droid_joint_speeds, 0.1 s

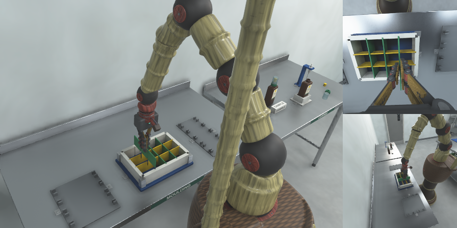R joints -17 35 9 115 1 19 6, 526 154 140, 4 1 -100, -19 98 1, 3. Torso joints 425. Base. Camera -391 543 1052, 70 -39 -59, -44 -89 6

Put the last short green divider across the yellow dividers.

[-0.02, 0.01, 0.01, 0.00, 0.00, -0.02, 0.02, 1.00, 0.000, 0.000, 0.000, 0.00]
